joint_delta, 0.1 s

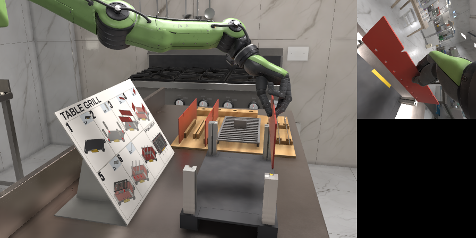R joints 32 52 43 -65 27, 411 -750 1103, -39 -25 -89, 48 -88 3, 0, tips 16 42 124, 24 54 125, 7 54 126, -10 41 58. Torso joints 934. Base. Camera -304 -1033 1318, 74 60 -30, 63 -78 -2

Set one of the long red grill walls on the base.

R499501504499501500t503525488i497488494m498489493r500500500 T496 B500500500
